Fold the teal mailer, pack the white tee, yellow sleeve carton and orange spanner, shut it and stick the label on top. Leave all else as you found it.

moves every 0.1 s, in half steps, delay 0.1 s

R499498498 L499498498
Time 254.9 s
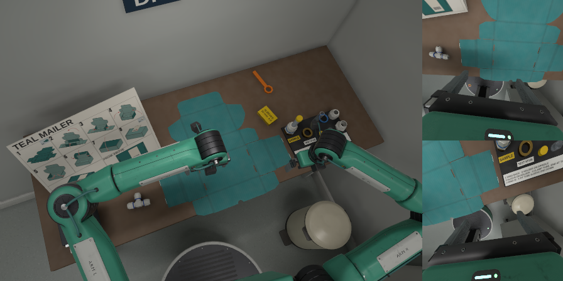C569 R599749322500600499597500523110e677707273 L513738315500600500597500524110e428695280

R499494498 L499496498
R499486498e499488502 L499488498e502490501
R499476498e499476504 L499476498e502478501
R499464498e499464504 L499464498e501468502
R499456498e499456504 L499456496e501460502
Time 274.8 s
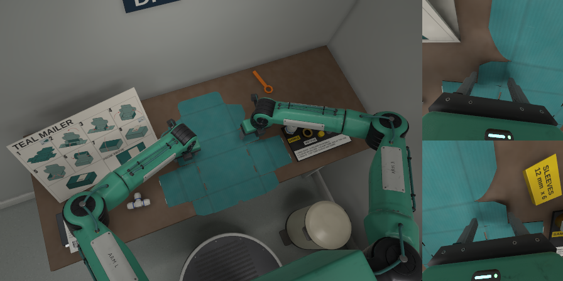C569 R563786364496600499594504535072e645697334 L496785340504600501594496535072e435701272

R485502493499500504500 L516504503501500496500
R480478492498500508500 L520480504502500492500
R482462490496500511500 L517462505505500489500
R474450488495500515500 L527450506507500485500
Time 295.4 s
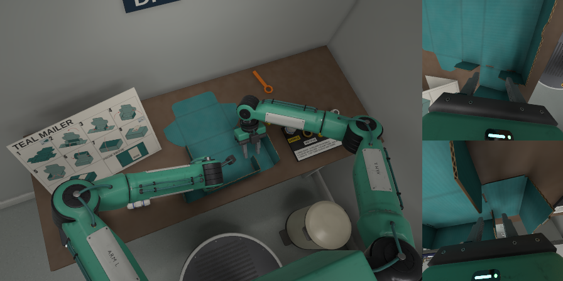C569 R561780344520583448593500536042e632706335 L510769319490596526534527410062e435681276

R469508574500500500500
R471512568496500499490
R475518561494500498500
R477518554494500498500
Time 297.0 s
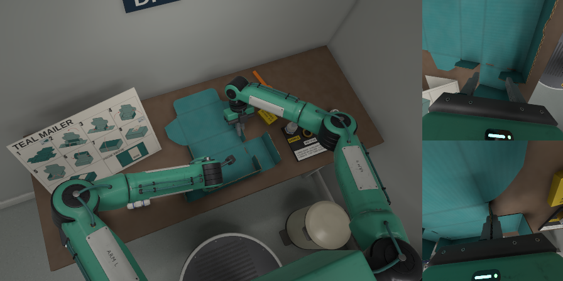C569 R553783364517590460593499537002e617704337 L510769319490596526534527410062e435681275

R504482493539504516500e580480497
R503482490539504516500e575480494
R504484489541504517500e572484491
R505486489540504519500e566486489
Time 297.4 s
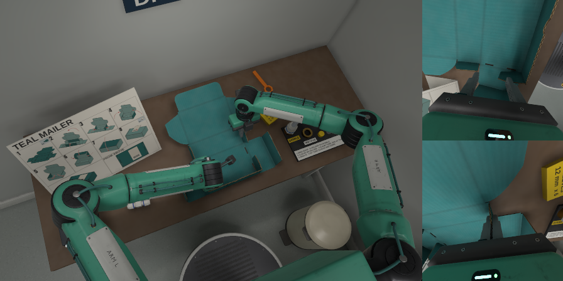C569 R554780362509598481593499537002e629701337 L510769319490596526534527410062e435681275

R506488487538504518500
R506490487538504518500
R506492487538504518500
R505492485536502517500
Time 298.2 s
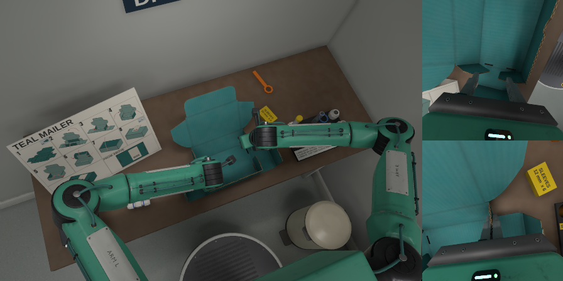C569 R557777356487591538594499535002e653701330 L511769319491596525534527410061e435681276

R503498482538500518500e527524479
R501500482541500517500
R504500480537500516500
R504500480536498517500
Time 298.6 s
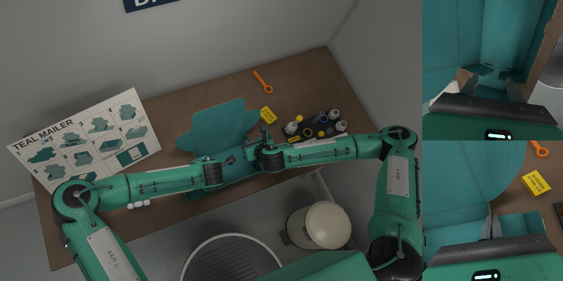C569 R558777353479578559594499535002e657705326 L510769319490596525534527410063e435681276

R504504480536498517500
R503504482535498515500 L499508498500500500497
R500502487522500511500e504522487 L499512498492498498500
L498516499485498493500
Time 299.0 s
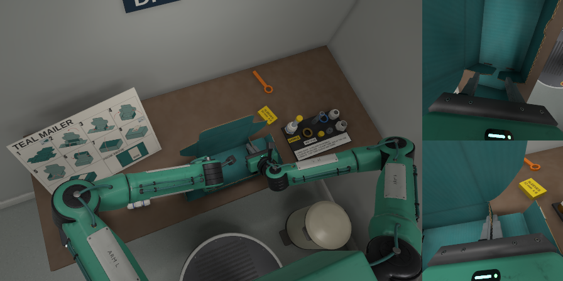C569 R560778350472559576594499535002e660713321 L510769319491597524533526409059e435681276

R495498496501498502500 L499518498480498492500
L499520498478498491500
L501520496478498491500
L502522494480498490500
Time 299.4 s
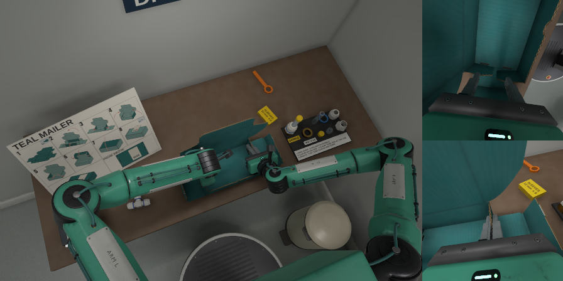C569 R559778350472558576594498535002e660714321 L510771319496600508535509407059e435682275

L502518494487498494500
hold
hold
L500514492
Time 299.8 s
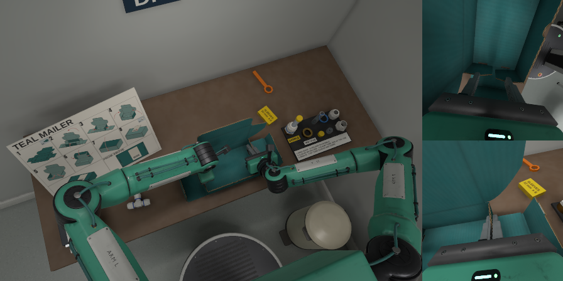C569 R560778350473560576594497535002e660713321 L510771319499600501536501407059e435684275

R497492497504498507524 Le505504504
R501490496
R508488494500500506540
R517478486482502497500
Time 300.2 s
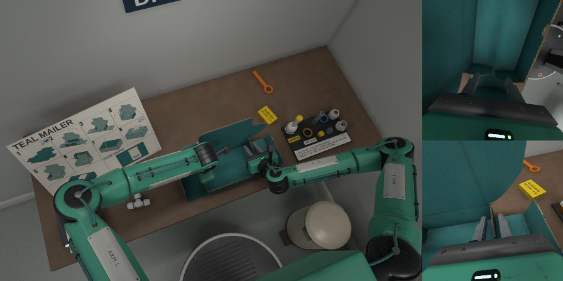C569 R560777349472558576593499536037e660713321 L511771319499600501536501407059e435683276

R520464477464500487525 L499514491498500499500
R521454471451500483500e515430519
R526456470446500479528
R529460473442498478500
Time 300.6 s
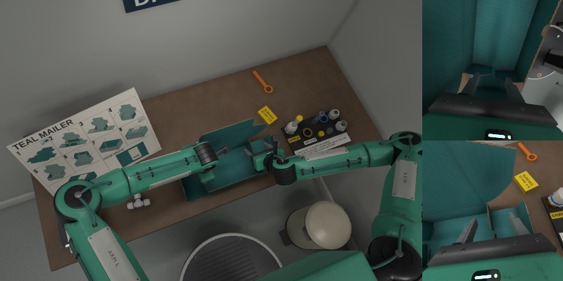C569 R564770345478578558594500535083e664705322 L511771319500600500536500407059e435683276

R534468477440498477510
R536480486441498482500 L498514493
R535494494441498486500
R530518499449498491500
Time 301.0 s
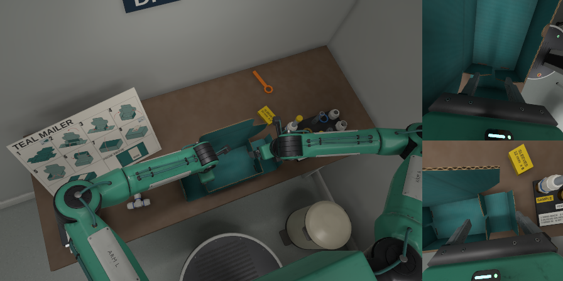C569 R572765341490597522594502535103e667693324 L511771319500600500536500407059e435683276

R521542500460498494500e490504505
R509574499478498497500e484522505
R501594498492500498503e477536506
R494594494
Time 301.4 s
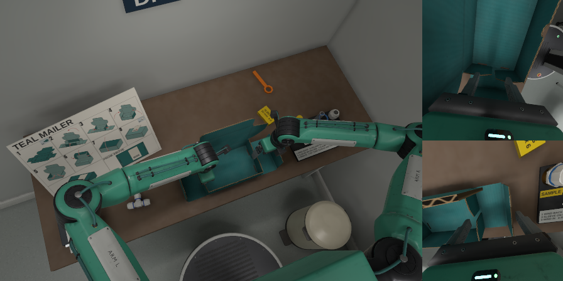C569 R575776342493600497593507535106e666694324 L511771319500600500536500407059e435683276

R489574495
R478542491
R470516489
R472500487
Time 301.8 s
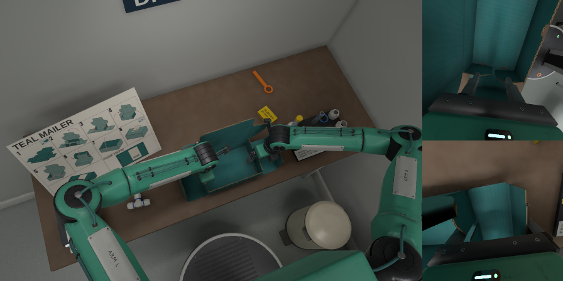C569 R573789341494600498594506535107e661701325 L511771319500600500536500407059e435683276

R484492491
R488474492
R485456493
R478446491
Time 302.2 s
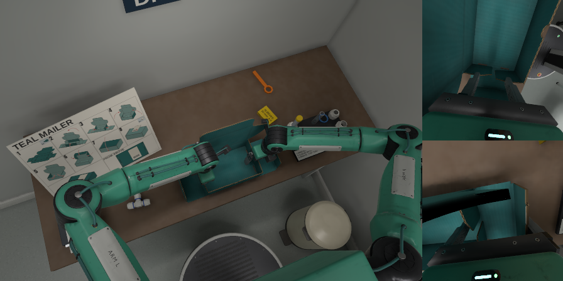C569 R571786340495600498594505535107e659701326 L511771319499600500536500407059e435683276

R478450491e495480509
R501484498
R525524508
R527546508499500502500
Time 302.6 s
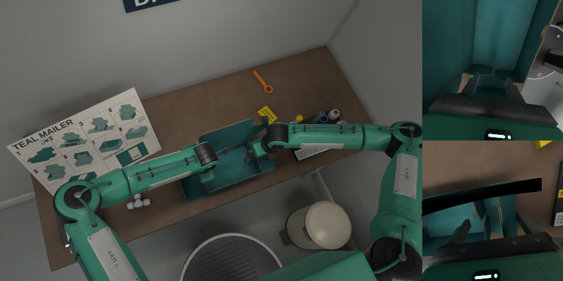C569 R570781339494600498594506535106e659698327 L511771319500600500536500407059e435683276

R511544504
R495522496499500502500
R489494496498500506500
R485466495499500516500
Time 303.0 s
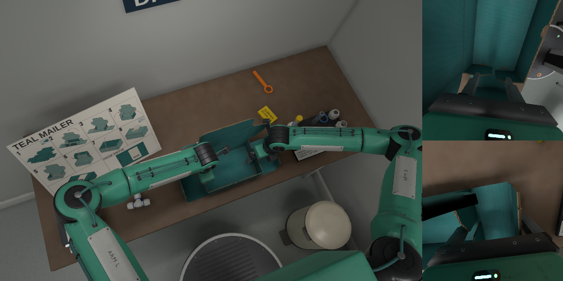C569 R572788340493600497593508535106e661701325 L511771319500600500536500407059e435683276

R483450495501502525500
R477440493505502533500
R469436493507504538500e543482476
R460438494511508539500e539486476
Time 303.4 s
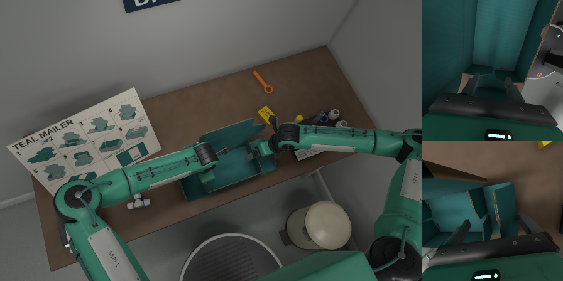C569 R569778339475597499591524534107e668699322 L511771319499600500536501407059e435683276

R454446494514510538500e529494480
R456460495517510534500
R459470498518512531491
R466480500519514527500
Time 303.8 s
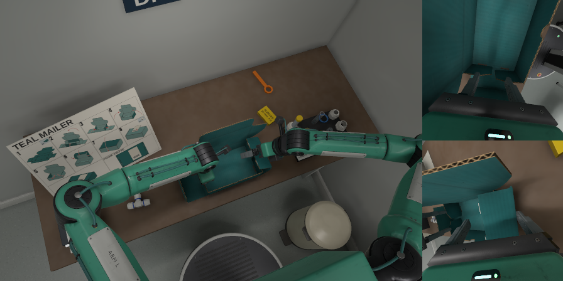C569 R560768339452587511585543532105e674697317 L511771319500600500536500407059e435683276

R468486501519514520500
R475492501521512515500
R480496502520512510482
R496508507520512508500
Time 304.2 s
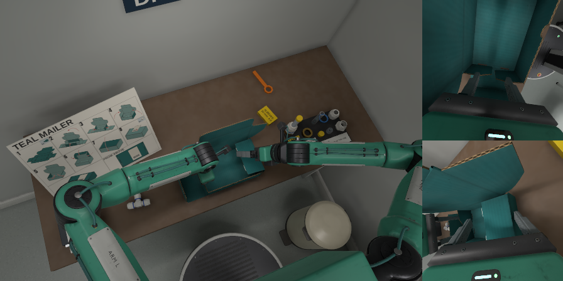C569 R555766339443577528581549531088e675702315 L511771319500600500536500407059e435683276

R506516508520510504482
R511526512516506495500
R506528508511502485494
R505532510510502476500
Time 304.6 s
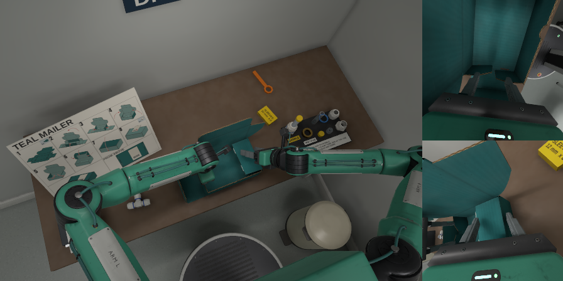C569 R557769342446573541584544532057e676708312 L511771319499600500536500407059e435683276

R502532507511500470495
R501532504512500468500e453516530
R501530504512500468492
R502526507508502473500
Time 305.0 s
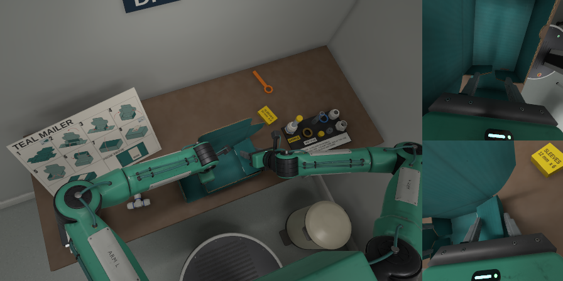C569 R557776343461579547591524535044e669711316 L511771319500600500536500407059e435683276

R504522507506500479489
R508518507506500481500
R511514504507500485487
R513510504507500485500
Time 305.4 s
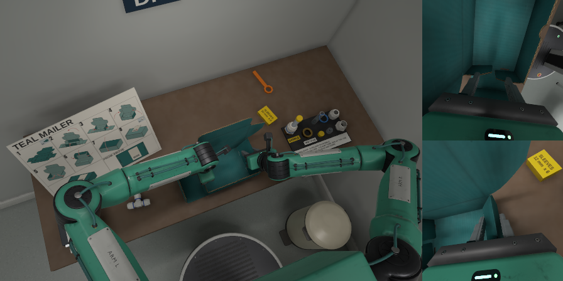C569 R558780345474582551593508535025e663713319 L511771319500600500536500407059e435683276

R515510505504502487490
R519518506501502490490
R517522505501500496492
R515520505501500498494
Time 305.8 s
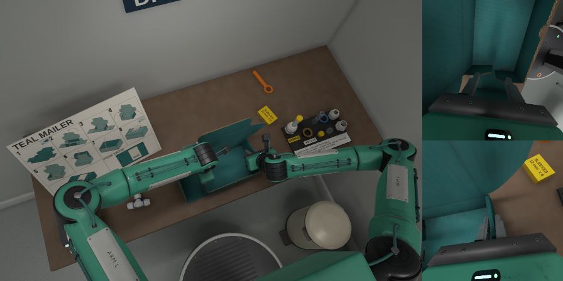C569 R560781345478581554593501536010e661714320 L511771319500600501536501407059e435683276

R514518502499502498495
R514518502497504497495
hold
hold
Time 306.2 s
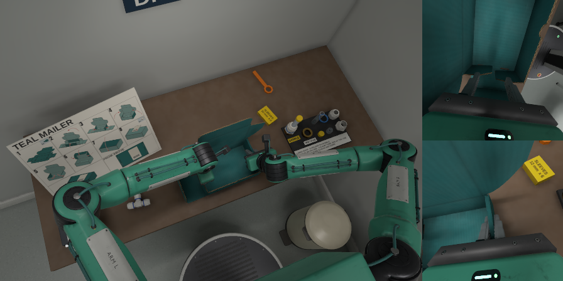C569 R560781345478581555593500537008e661714320 L510771319500600501536500407059e435683276

hold
hold
R514518502
R514520502497504497507
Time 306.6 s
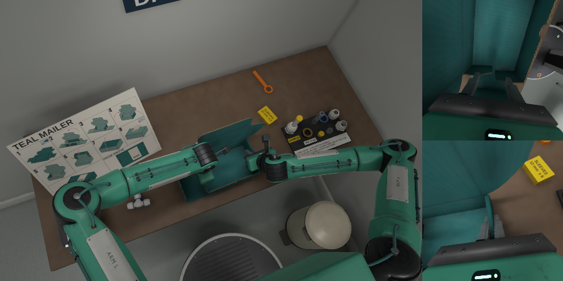C569 R560781345478581555593500537008e661714320 L510771319500600501536500407059e435683276

R515524505501504490500
R519530506503506482500e476508509
R521536506505506476507
R521540506506506475500
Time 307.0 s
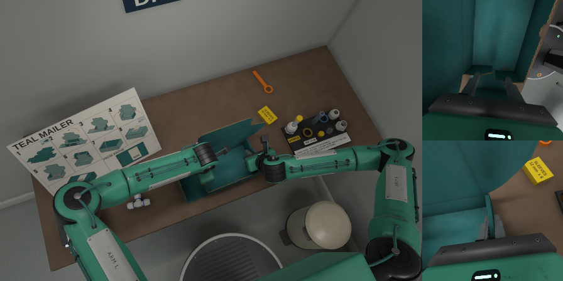C569 R560782345482581556593495537011e660715320 L510771319500600500536500407059e435683276

R519540506504506480507
R517544505502506486507
R517542505504506489507
R517542505
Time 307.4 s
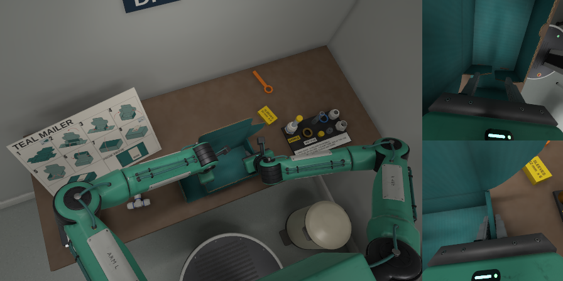C569 R561785345487581557592489537015e657716321 L511771319500600500536500407059e435683276

R515538507504506493507
R515536507
hold
hold
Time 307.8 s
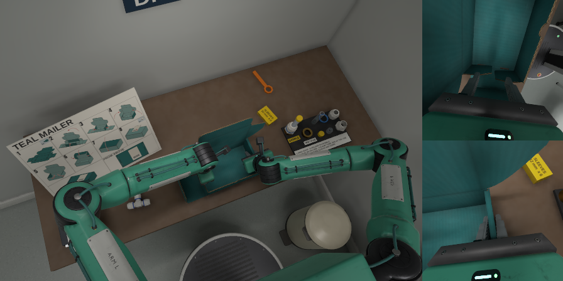C569 R561786345488582556592488537015e656716322 L511771319500600500536500407059e435683276

hold
hold
hold
R513532506506504495490 L499510496500498500500
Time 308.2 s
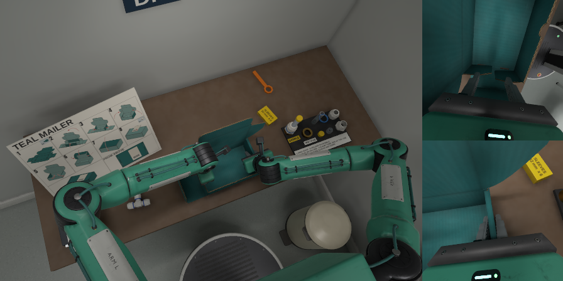C569 R561786345488582556592488537015e656716322 L511771319500600500536500407059e435683276

R508528507504504501500 L499488491501488502500
R504522507501502509493 L500466487503476503500
R500516508501500511494 L499462489504462501500
R497510510503500511495 L497474489500450500500
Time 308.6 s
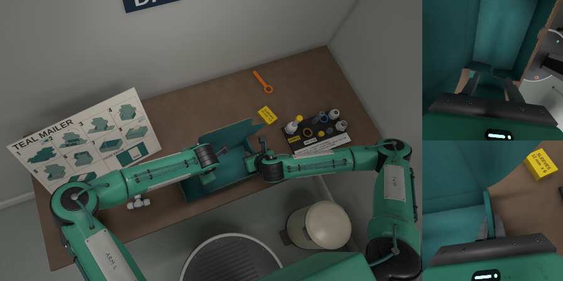C569 R561786345482583552593497537010e659716321 L510767317499600502546502411060e434682275

R497510510504500507495 L493486489498444499500
R498510508507500504495 L494488492498444499503e490494493
R499510504 L493490489499444498500
L491492489499444498509
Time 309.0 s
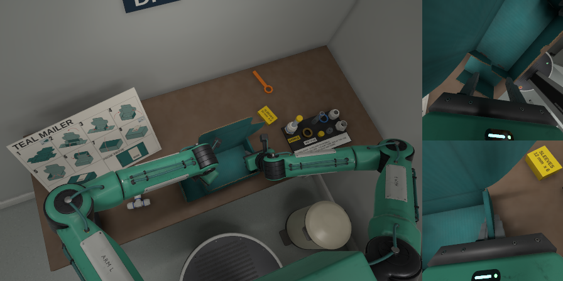C569 R560786346480584551593500537009e660715320 L509764315499600501577502436063e432681273

L488494490497444497500
L487496494497444495510
L487500496499444496500
L482502497501444496511e481506482
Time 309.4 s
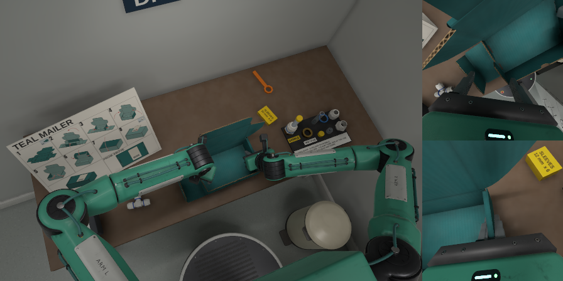C569 R560786346480584551593500538009e660715320 L507763314502600499596498472082e429682270

L482504497499444496500e481504482
L482504497499446496510
L483504495499446496500
L483508495499448496503
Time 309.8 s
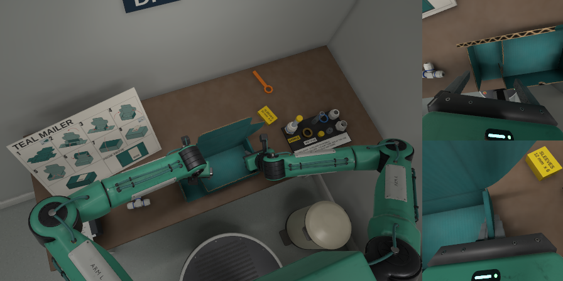C569 R560786346480584551593500538009e660715320 L503764313504600501599495511103e425683266

L487530496501458496500
L492556500501472498500
L498580499e508542500
L502590501500496500500e519546508
